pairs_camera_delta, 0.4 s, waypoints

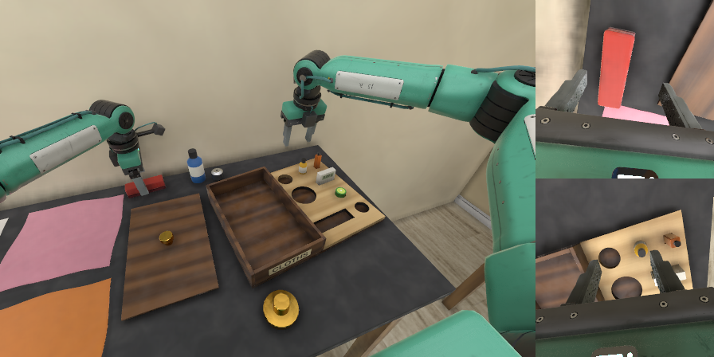R 89 -118 719, -7 64 76, 94 -22 27, 62. L -375 3 718, -3 71 70, 43 64 -63, 92. Base. Head -20 40. Camera 526, 0 -76 -65

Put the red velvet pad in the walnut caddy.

R: position x=+0 y=+0 z=+0 grip=+1 | L: position x=+3 y=+25 z=+17 rotation rx=-3.6 ry=+1.3 rz=-1.5 | base forward=+0 left=+0 turn_left=+0.0 | head pan=+0.0 tilt=+0.1
